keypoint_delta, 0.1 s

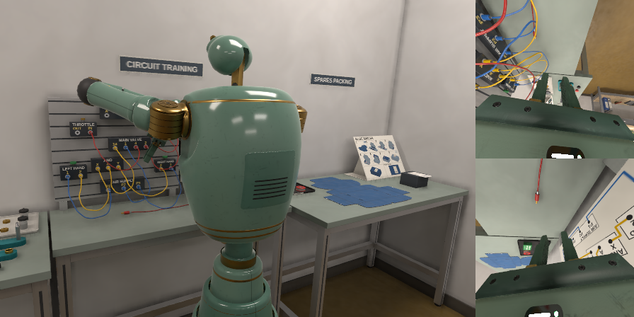R -86 341 1530, 27 85 44, -85 -1 53, 26. L -334 263 1212, -48 87 -13, 31 2 -95, 26. Base. Camera 523, 1 20 98, 100 -5 0

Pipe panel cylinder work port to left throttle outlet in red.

R511542505510501484518501494 L503555493509498488500499485 B500500500
